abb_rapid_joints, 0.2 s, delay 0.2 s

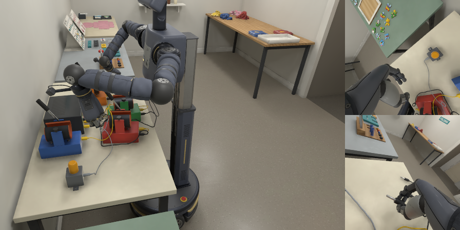R joints 71 86 -113 118 -118 91 3, 253 -501 899, 7 -7 -99, -77 -64 -1, 10, tips 15 33 124, 24 58 126, 6 59 124, -10 42 56, -22 41 51. L joints 88 70 -79 96 -81 112 -64, 440 371 1133, -24 -63 -74, 14 -78 61, 29, tips 15 -25 124, 23 -68 126, 6 -69 125, -10 -40 66, -22 -39 59. Torso joints 799. Base. Camera 457 1328 1711, -30 -80 -52, -94 33 4
T_ROB_R: MoveAbsJ [71.5,86.0,-113.1,117.6,-118.3,91.2,3.5], vmax, fine, tool0;
T_ROB_R: g_MoveTo 10.4;
T_ROB_R: Set_thumb [14.8,33.5,123.9];
T_ROB_R: Set_index [23.6,58.3,125.6];
T_ROB_R: Set_middle [6.1,59.4,124.2];
T_ROB_R: Set_ring [-10.3,41.9,56.4];
T_ROB_R: Set_little [-21.7,41.1,51.5];
T_ROB_L: MoveAbsJ [87.8,69.8,-79.0,95.7,-80.8,112.3,-64.1], vmax, fine, tool0;
T_ROB_L: g_MoveTo 28.6;
T_ROB_L: Set_thumb [14.6,-24.9,124.3];
T_ROB_L: Set_index [23.3,-68.4,125.6];
T_ROB_L: Set_middle [6.1,-68.6,125.2];
T_ROB_L: Set_ring [-9.8,-40.3,65.8];
T_ROB_L: Set_little [-21.6,-39.2,59.2];
Set_torso [798.7];
Set_base [0.0,0.0,0.0];

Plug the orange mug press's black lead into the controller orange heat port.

T_ROB_R: MoveAbsJ [73.6,81.1,-111.6,130.0,-118.2,96.3,11.8], vmax, fine, tool0;
T_ROB_R: g_MoveTo 0.0;
T_ROB_R: Set_thumb [17.7,54.4,115.9];
T_ROB_R: Set_index [21.5,46.8,121.4];
T_ROB_R: Set_middle [5.3,51.1,120.7];
T_ROB_R: Set_ring [-10.1,41.8,56.4];
T_ROB_R: Set_little [-21.2,40.7,51.8];
T_ROB_L: g_MoveTo 29.0;
T_ROB_L: Set_thumb [14.0,-24.3,124.3];
T_ROB_L: Set_index [23.3,-69.3,125.6];
T_ROB_L: Set_ring [-9.8,-40.4,66.0];
T_ROB_L: Set_little [-21.0,-39.0,58.4];
